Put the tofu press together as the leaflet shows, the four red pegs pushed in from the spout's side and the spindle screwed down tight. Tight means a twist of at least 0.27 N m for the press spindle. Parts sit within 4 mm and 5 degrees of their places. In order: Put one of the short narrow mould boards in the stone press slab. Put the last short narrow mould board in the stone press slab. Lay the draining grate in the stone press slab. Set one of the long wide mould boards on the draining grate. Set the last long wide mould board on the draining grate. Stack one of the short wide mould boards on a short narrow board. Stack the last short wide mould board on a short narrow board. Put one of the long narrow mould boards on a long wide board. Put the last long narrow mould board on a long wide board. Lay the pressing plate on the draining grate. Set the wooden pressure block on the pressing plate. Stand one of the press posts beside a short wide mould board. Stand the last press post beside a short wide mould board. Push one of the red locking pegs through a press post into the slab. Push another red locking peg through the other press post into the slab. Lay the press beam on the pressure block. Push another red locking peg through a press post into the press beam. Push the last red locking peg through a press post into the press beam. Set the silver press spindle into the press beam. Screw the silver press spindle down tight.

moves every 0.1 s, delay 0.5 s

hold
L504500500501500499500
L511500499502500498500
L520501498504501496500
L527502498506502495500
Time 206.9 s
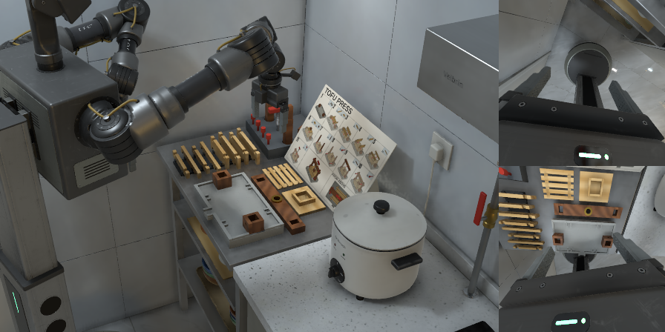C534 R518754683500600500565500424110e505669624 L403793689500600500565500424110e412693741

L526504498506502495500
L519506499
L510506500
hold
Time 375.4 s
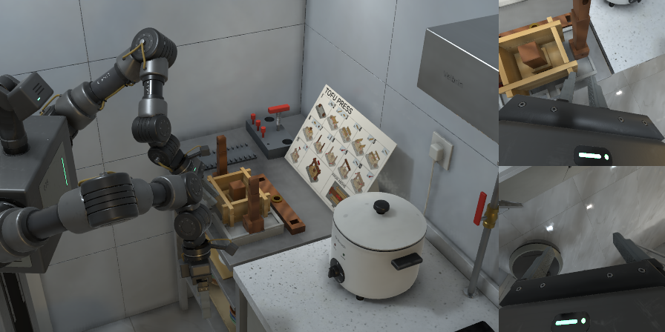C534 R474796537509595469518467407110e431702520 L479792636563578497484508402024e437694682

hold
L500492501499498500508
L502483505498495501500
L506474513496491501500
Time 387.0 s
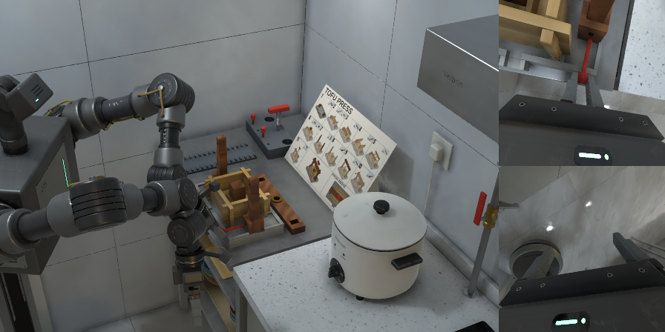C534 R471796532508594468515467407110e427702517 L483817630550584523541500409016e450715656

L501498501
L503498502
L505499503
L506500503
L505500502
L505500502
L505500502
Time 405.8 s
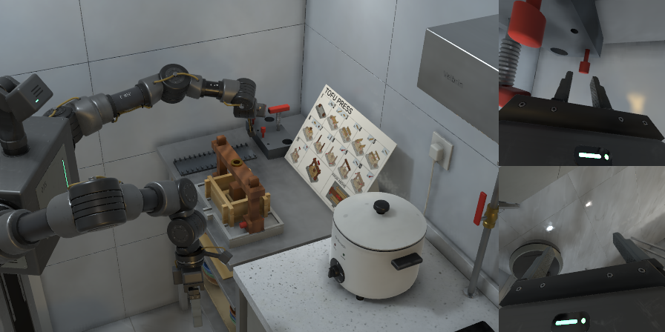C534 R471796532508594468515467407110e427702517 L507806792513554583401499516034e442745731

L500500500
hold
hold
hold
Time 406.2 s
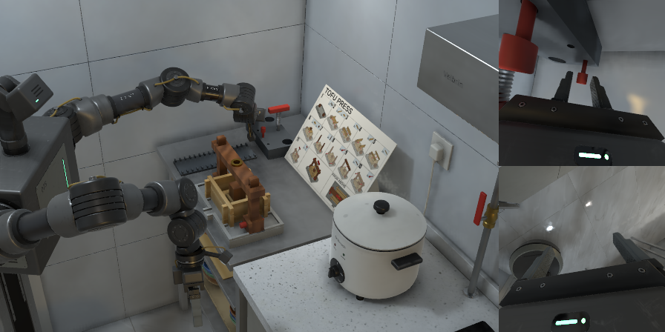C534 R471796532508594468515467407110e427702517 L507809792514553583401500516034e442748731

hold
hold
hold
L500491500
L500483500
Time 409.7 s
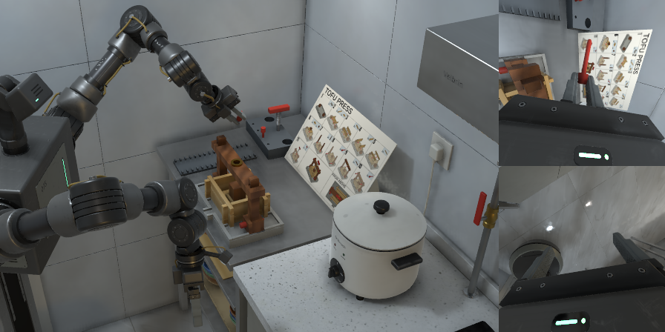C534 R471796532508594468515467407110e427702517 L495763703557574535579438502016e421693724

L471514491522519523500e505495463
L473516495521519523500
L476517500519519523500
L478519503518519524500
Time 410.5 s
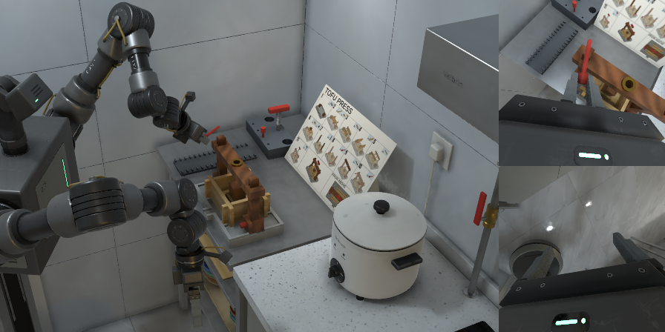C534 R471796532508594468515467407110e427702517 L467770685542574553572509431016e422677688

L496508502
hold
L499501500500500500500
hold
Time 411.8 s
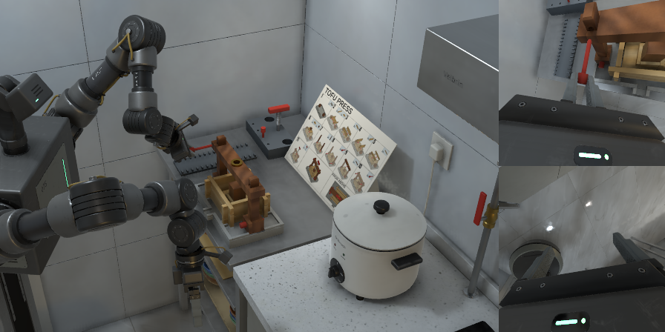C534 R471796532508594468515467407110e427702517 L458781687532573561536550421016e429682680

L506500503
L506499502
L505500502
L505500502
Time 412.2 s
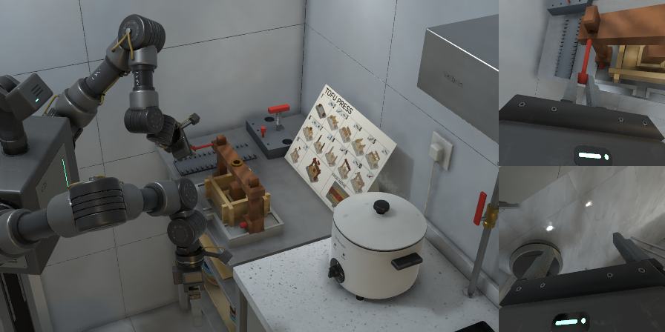C534 R471796532508594468515467407110e427702517 L459781687532573561536550421016e429682681

L505500502
L505500503
L505500503
L505500503
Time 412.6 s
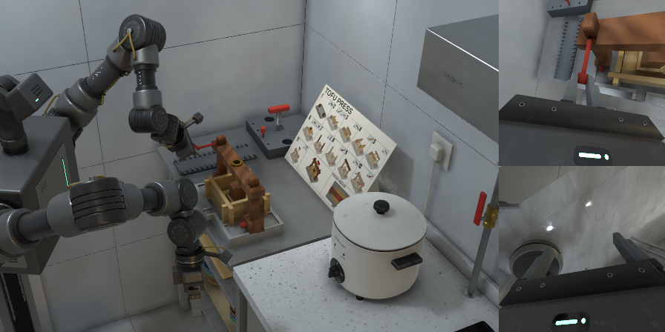C534 R471796532508594468515467407110e427702517 L461781689532573561536550421016e429683682

L506499502
L506499502
L505500502
L505500503501500500500
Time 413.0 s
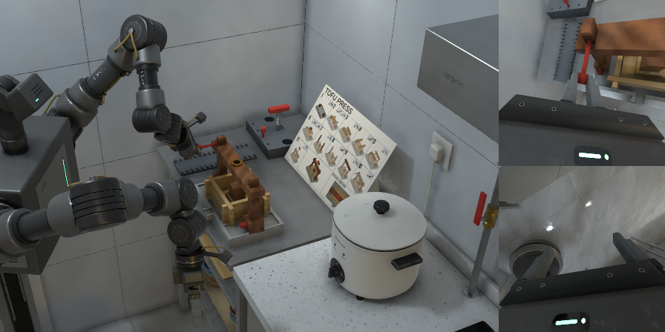C534 R471796532508594468515467407110e427702517 L463781690532573561536550421016e430683683

L505499503
L505499502
L505500502
L506500503
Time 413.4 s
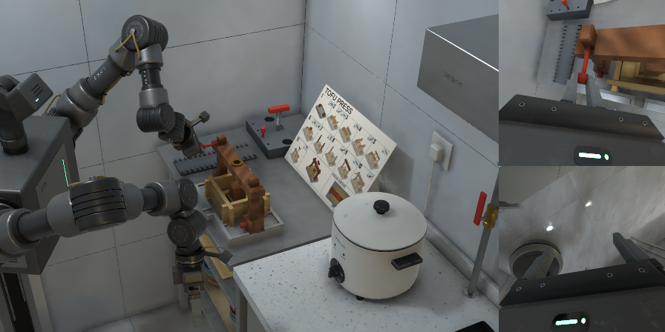C534 R471796532508594468515467407110e427702517 L466781691532573561536550421016e431684685

L506500503
L506500503
L506500503
L506500503
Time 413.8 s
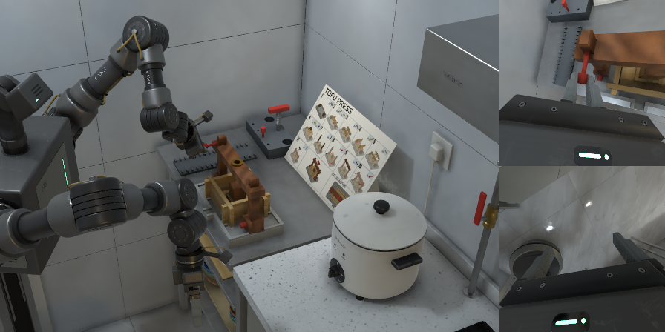C534 R471796532508594468515467407110e427702517 L468781692531573561536551422016e431685685

L506500502
L506500503
L506500503
L506500503
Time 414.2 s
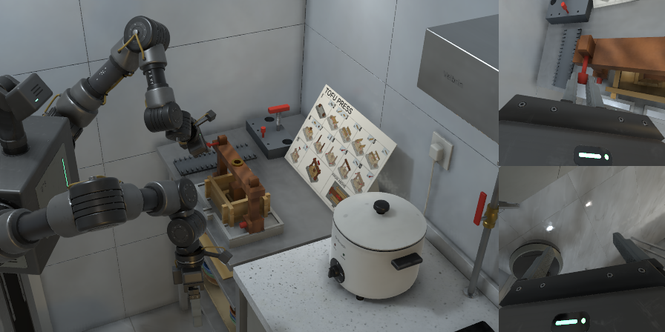C534 R471796532508594468515467407110e427702517 L470781693531573561536551422016e432686687

L505500502
hold
hold
hold
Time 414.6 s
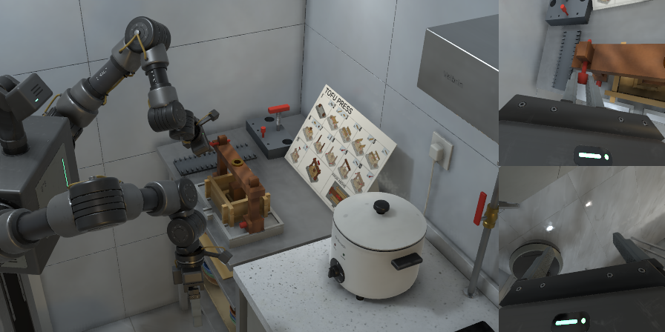C534 R471796532508594468515467407110e427702517 L472781694531573561536551422016e432686687

L500500500500500500510
L500500500500500500508
hold
hold
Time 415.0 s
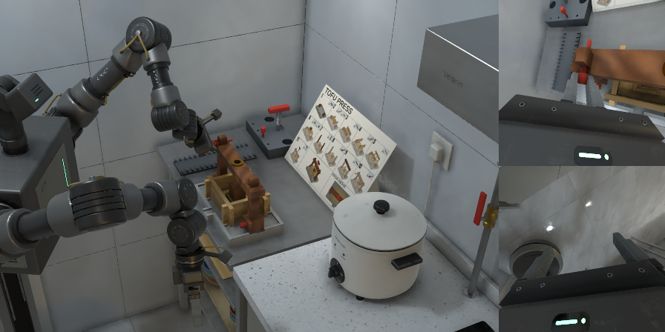C534 R471796532508594468515467407110e427702517 L474781694531573561536551422016e433687688

L499499500
L493499497
L486499493
L481494488499499498500e489487486
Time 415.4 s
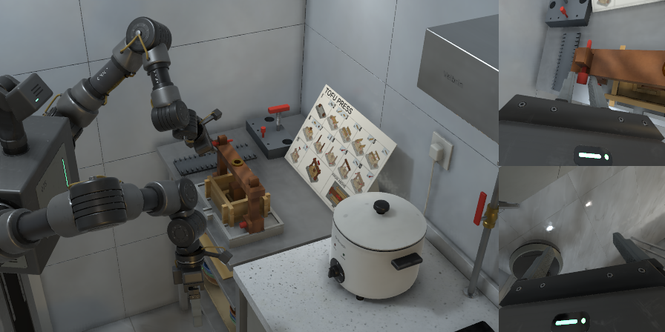C534 R471796532508594468515467407110e428702517 L474781694531573561536551422024e433687688

L480487483497496496500e479477478
L481478478493491490500e473474480
L485474475489486485500e472476490
L493474478485482481500
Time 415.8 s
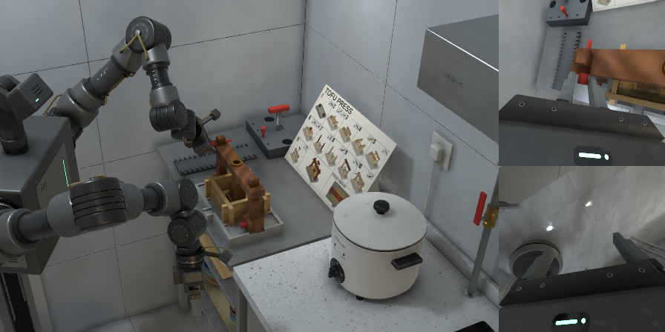C534 R471796532508594468515467407110e428702517 L472781694531572561536551422024e432686688

L502477484482480479510
L509480491480479478500
L513483495479479478500
L517485499479478479500
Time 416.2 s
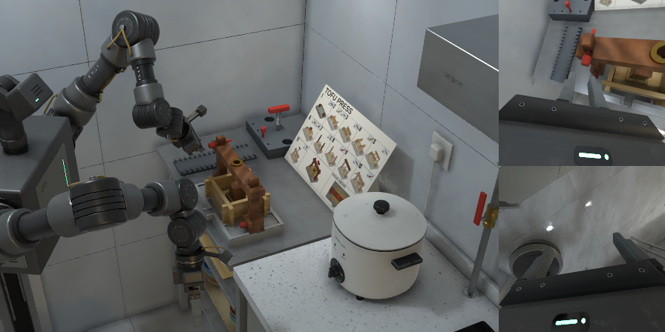C534 R471796532508594468515467407110e428702517 L465774686534573559548541422024e425679681

L520487502478479480500
L523489507478479481500e494503530
L524491512477479481500e496507534
L525493517477478482500e504516542
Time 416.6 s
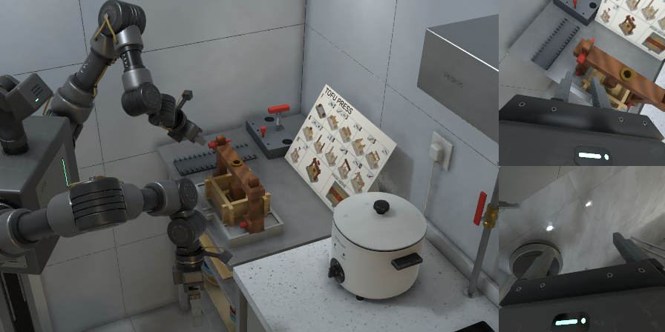C534 R471796532508594468515467407110e428702517 L466765680541576551576503435034e416672684

L526496521477478484500e507521545
L528500526477477485500e504521541
L528502530477476485500e502520537
L528504534478475486500e503523537
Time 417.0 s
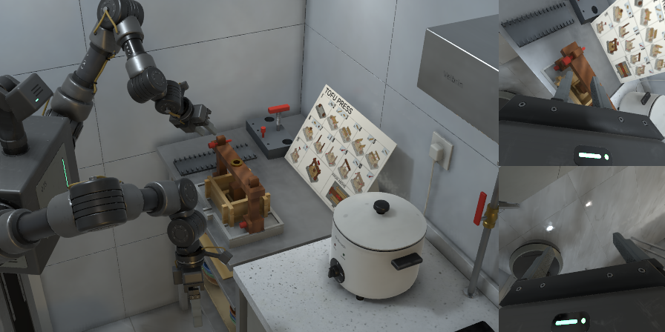C534 R471796532508594468515467407110e427702517 L474760681549578540587464466034e413672695

L528507538478474487500e507532539
L529512542479473488500e508535536
L528515545481472488500
L527518547482471489500
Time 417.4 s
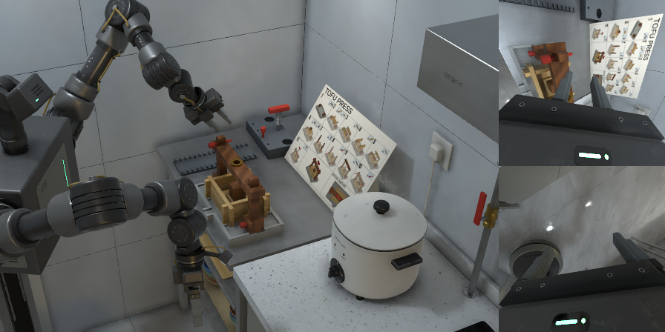C534 R471796532508594468515467407110e427702517 L485759691555578531579440511034e415680712

L526520548483471489500e510534523
L524523548485470489500e512535519
L523527550486469489500
L521530549487469488500e513533510
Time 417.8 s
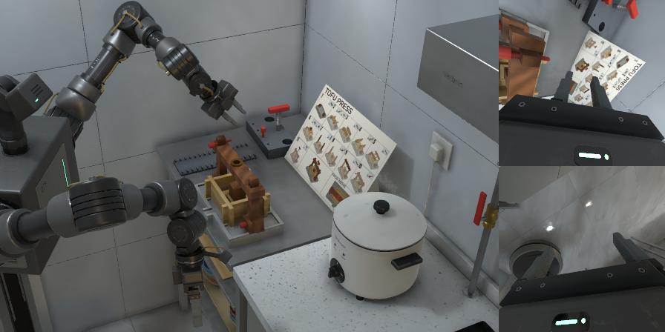C534 R471796532508594468515467407110e427702517 L497762707557577529555438556034e417692727

L518532547488468488500e513533508
L515534545488468487500
L513533543489469486500e512533505
L511533541490470485500e510533505
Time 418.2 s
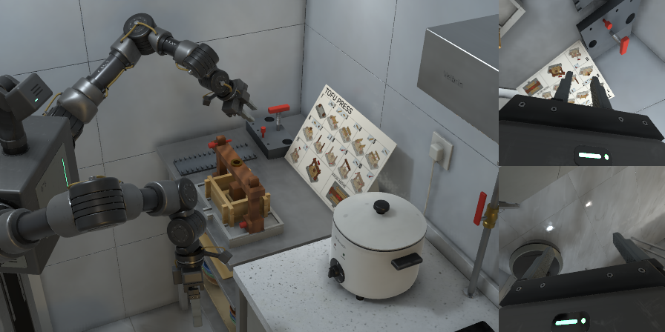C534 R471796532508594468514467407110e427702517 L508771727555576535514450585034e421705736

L508533539490471484500
L505528533491475485500e505528505
L502523526492481487500e502525507
L500517519495487491500e499518506
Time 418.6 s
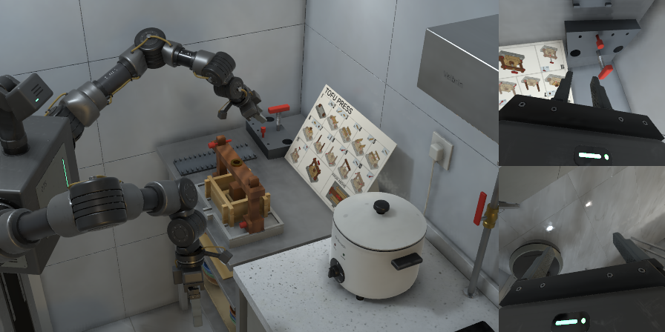C534 R471796532508594468515467407110e427702517 L515785747549574546466468589034e426718739

L498511514497492494500
L499505507
hold
L500500499500500500500
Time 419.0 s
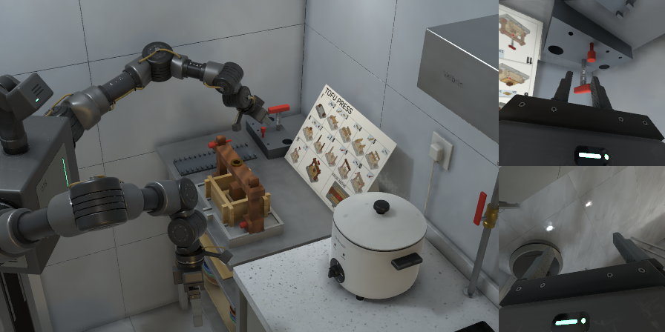C534 R471796532508594468515467407110e428702517 L518797763545571554430491571034e430731741

hold
hold
hold
L499508500
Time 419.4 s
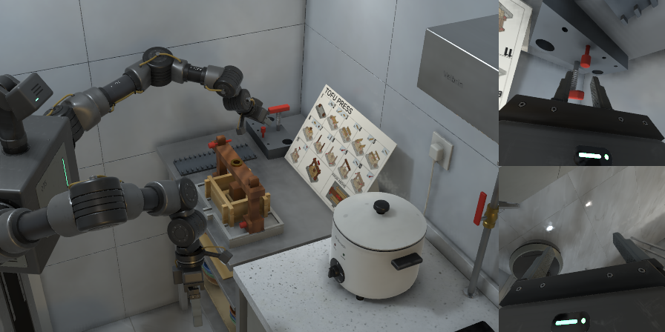C534 R471796532508594468515467407110e428702517 L517802768545570556423499563034e429736744

L498516500
L498519500
L500517500
L500511500
L500504499
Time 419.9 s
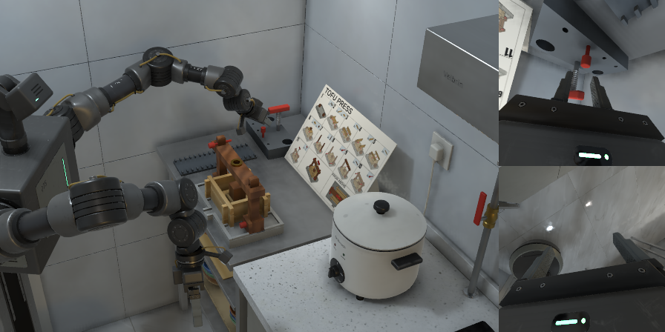C534 R471796532508594468515467407110e428702517 L517802768544570556422499563034e429736744

hold
hold
L500500501500500500474
hold
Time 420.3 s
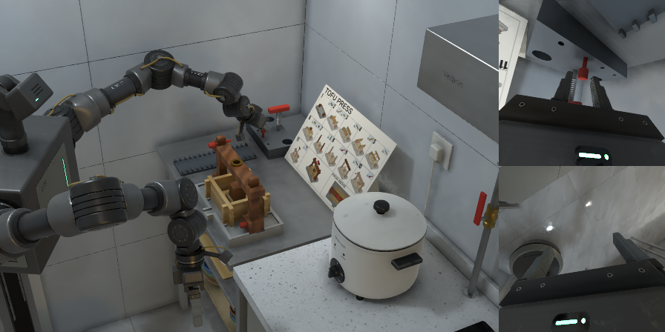C534 R471796532508594468515467407110e428702517 L517809768544570556422499563034e430740744

hold
hold
hold
hold
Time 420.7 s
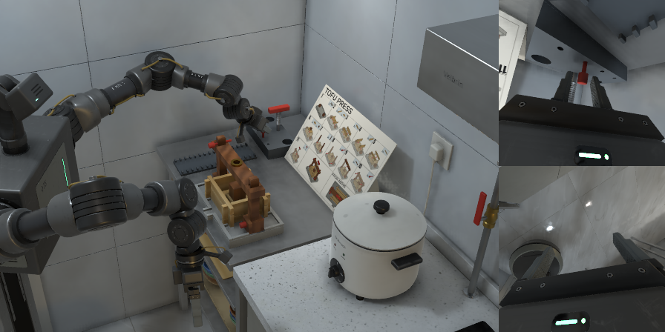C534 R471796532508594468515467407110e428702517 L517810767544570556423499563034e430740744

hold
hold
L499491499
L499482499
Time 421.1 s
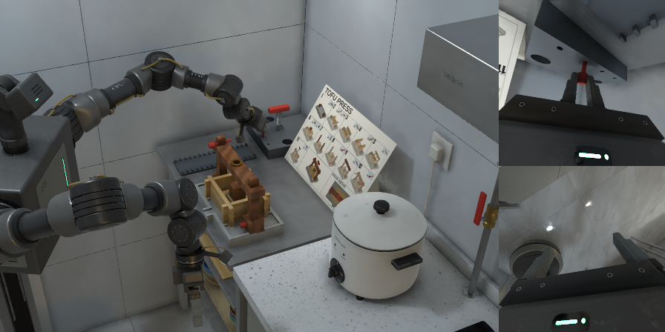C534 R471796532508594468515467407110e428702517 L517810768544570556423499563017e430740744

L500473500
L500466499500501501500
L499459496501503502500
L498454491503507504500
L495451480506514507500e492472498
L492451469509521511500e490470498
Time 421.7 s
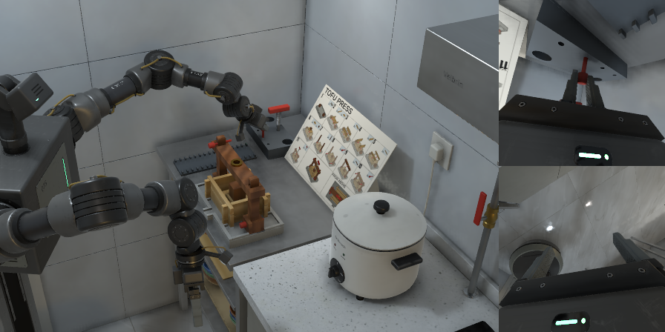C534 R471796532508594468515467407110e428702517 L517807768545570556423499563016e429739744

L488456458512527513500e490472498
L487464449513530514500e491471495
L485475445514531514500e492471492
L485481442515532514500e493469489
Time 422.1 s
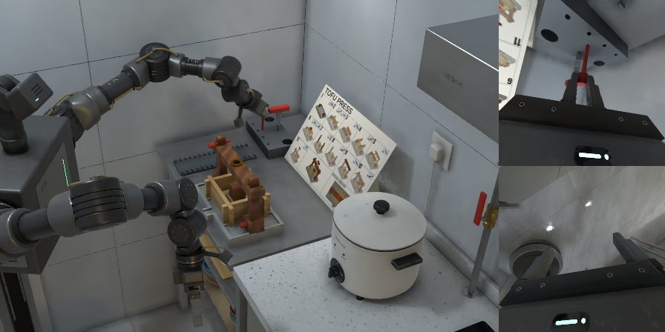C534 R471796532508594468515467407110e428702517 L516791766545571554426496567016e427731744

L484487441516532513500e495471487
L484490439516532512500e499475485
L483494438517532511500e500473480
L483496437518532510500e502472476
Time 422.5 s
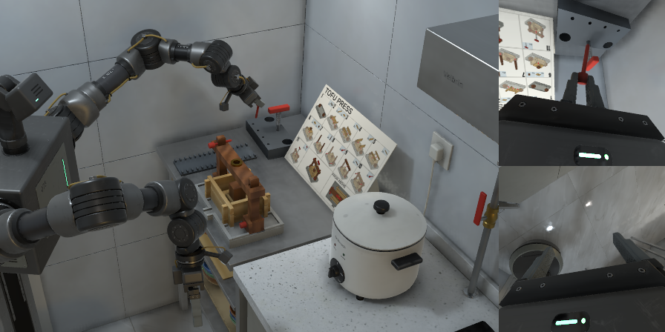C534 R471796532508594468514467407110e428702517 L512773750552571548456474586016e423720743

L483499437518532509500e504476475
L483500437518532508500e507480474
L483501438519532507500e509482471
L483501438520532507500e510482466
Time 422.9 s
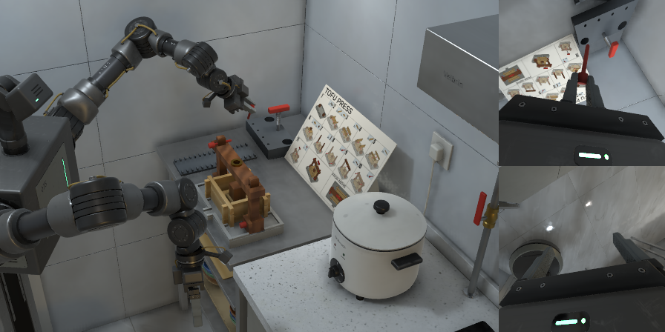C534 R471796532508594468515467407110e427702517 L506766726559571539504450586016e421708738

L484501438521531506500e511483462
L483501437521531504500e509482458
L483501437521531503500e504476451
L483502437522531502500e502477447
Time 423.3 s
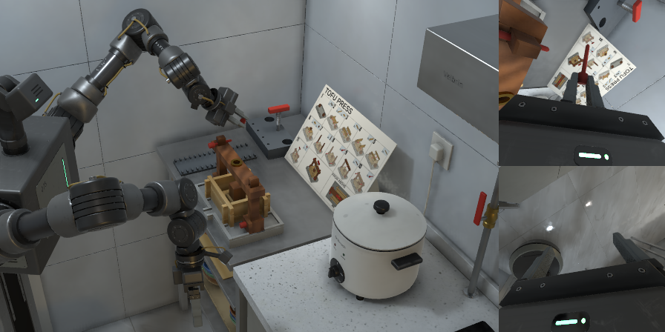C534 R471796532508594468515467407110e428702517 L499765700566569529545433559016e422698728

L483503438522530501500e503483446
L482505439522530500500e504490448
L483506440522528500500
L484509443520525499500
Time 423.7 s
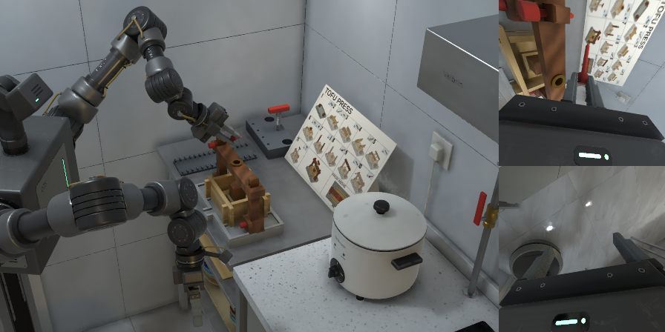C534 R471796532508594468515467407110e427702517 L492765675571568519567426511016e427690712

L486514451516521498500
L490519464512516498500
L499526483509511499500
L508529498505507499500e517519488
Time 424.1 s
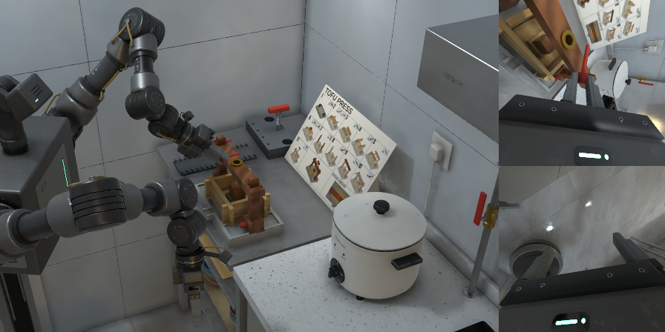C534 R471796532508594468515467407110e427702517 L485766649576564507561433459016e428682689

L514522506503504499500
L514512507
L508503505
L502500503500500500500
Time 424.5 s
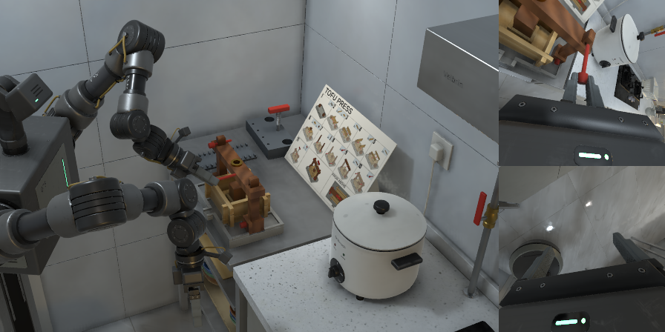C534 R471796532508594468514467407110e427702517 L479772629579562500542446427016e430684669

hold
L500500500
hold
hold
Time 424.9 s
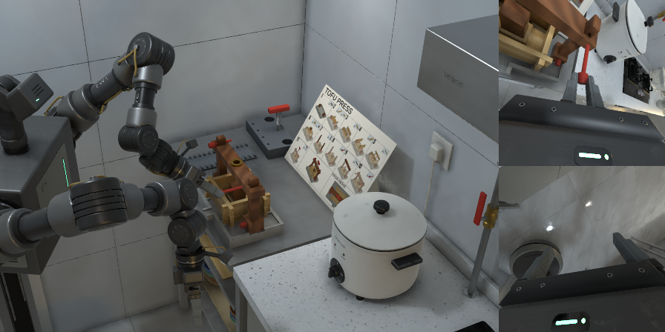C534 R471796532508594468515467407110e428702517 L484780629579561498536450422016e437690667

hold
hold
L501499500
L502499501500501500500
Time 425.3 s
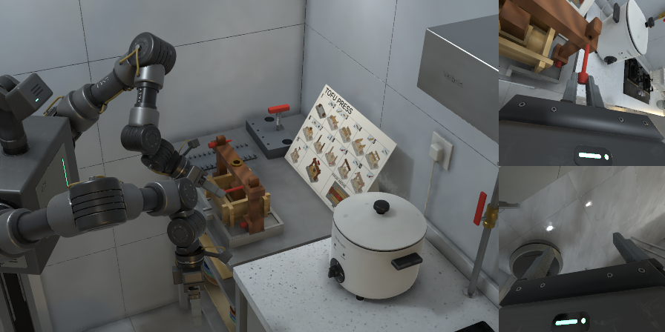C534 R471796532508594468515467407110e427702517 L484781630579561498536450422016e437691668

L503500502
L504500503
L505500503
L505500502
L505500502
L505500503
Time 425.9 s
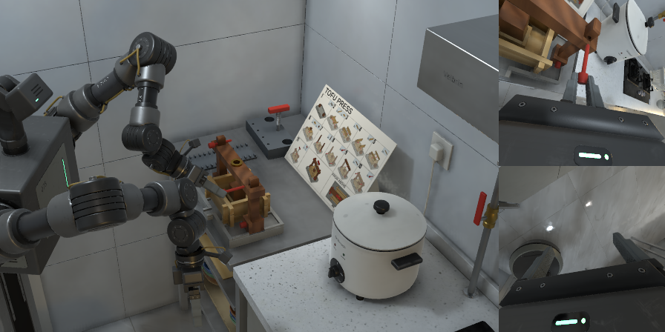C534 R471796532508594468515467407110e428702517 L485780630579561497536450421016e437691669

L505500503
L505500503
L505499502
L505499502
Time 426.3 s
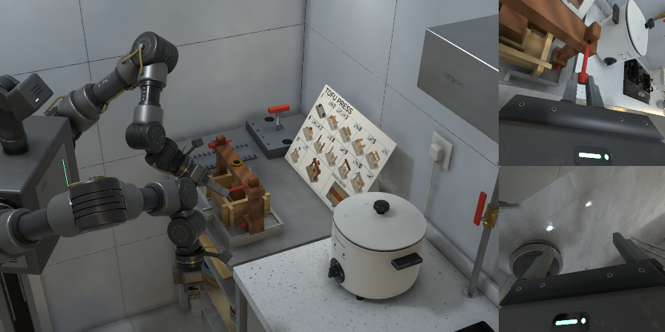C534 R471796532508594468515467407110e428702517 L487781631579561497536450421016e438692672

L505500502
L505500502
L505500503
L505500503
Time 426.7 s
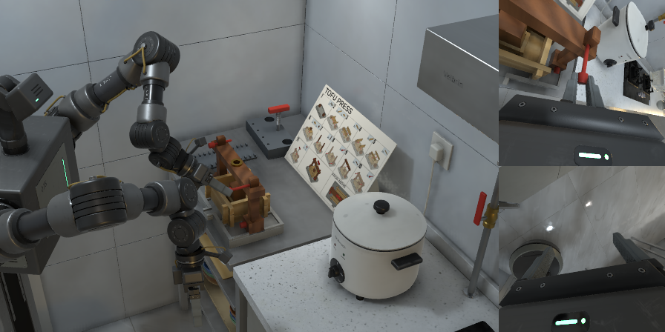C534 R471796532508594468515467407110e428702517 L489781632579561497536450421016e439693674

L505500502
L505500502
L505500502
L505500503
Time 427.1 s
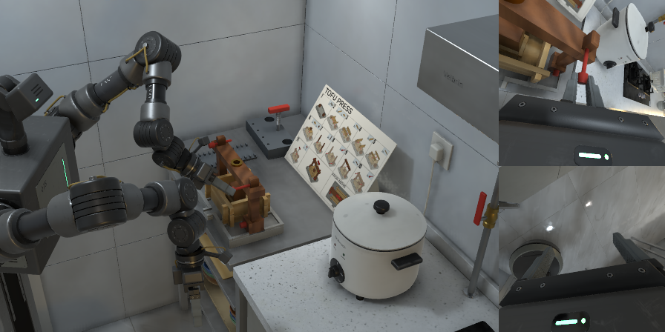C534 R471796532508594468515467407110e428702517 L491781633579561497536450421016e440694676

L505499503
L505499503
L505500502
L505500502
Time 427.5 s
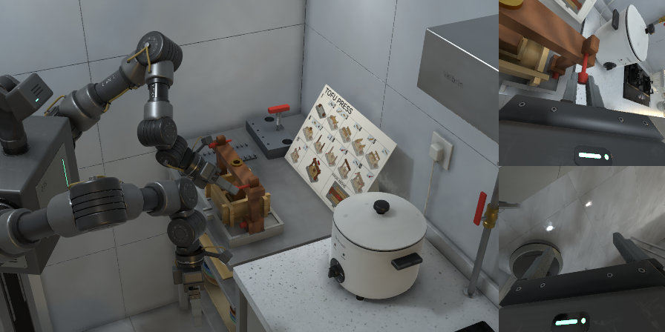C534 R471796532508594468515467407110e428702517 L493781634579561497536450421016e440695679

L505500502
L505500503
L505500503
L505499502
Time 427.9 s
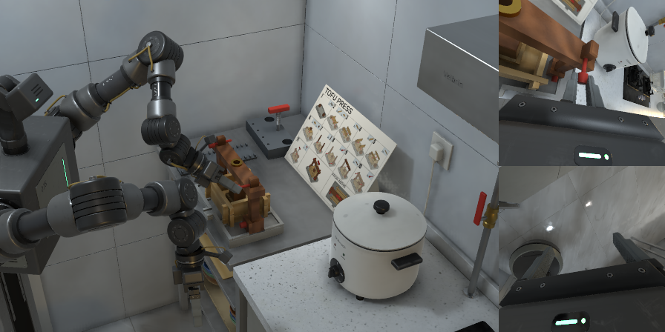C534 R471796532508594468515467407110e428702517 L496780635579561497536450421016e441696681

L505500502
L505500502
hold
hold
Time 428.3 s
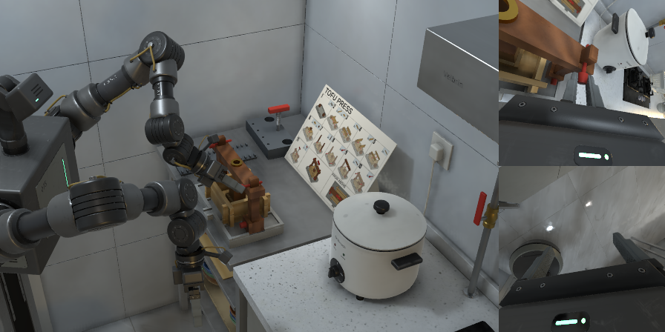C534 R471796532508594468515467407110e428702517 L498781636579561497536450421016e442697683

hold
R500492500499500499500 L500500501500500500510
R501482500498499497500 L499500500500500500508
R503469502497498494500 L494500498
